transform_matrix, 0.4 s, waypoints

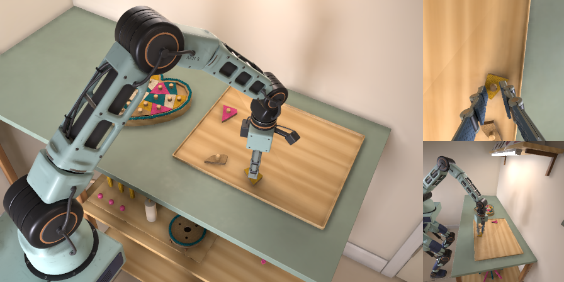R 507 -227 49, -1 0 -100, -95 -31 1, 27. Base. Camera -189 -450 974, 58 30 -75, 50 -87 4
matrix: 0.305 -0.952 -0.008 0.507 -0.952 -0.305 0.000 -0.227 -0.002 0.007 -1.000 0.049; gripper: 0.027
base: 0.000 0.000 0.000

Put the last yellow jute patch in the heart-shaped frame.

matrix: 0.305 -0.952 -0.007 0.507 -0.952 -0.305 0.000 -0.227 -0.002 0.007 -1.000 0.038
